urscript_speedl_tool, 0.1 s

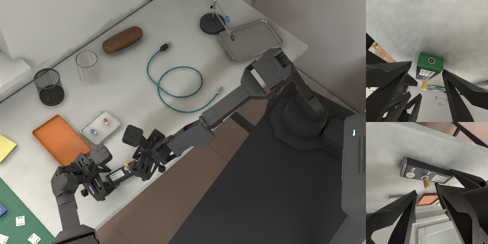R -123 1393 767, -61 77 18, -28 -1 -96, 36. L -183 1438 740, 59 72 37, -55 1 84, 54. Camera 1461, 1 84 55, 100 -2 0

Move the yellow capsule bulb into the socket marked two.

speedl(in_tool([0.000, 0.000, 0.000, -0.03, 0.01, 0.01]), a=5) # right
rq_move(116) # right
speedl(in_tool([0.001, 0.001, 0.008, 0.00, 0.00, 0.00]), a=5) # left
rq_move(46) # left
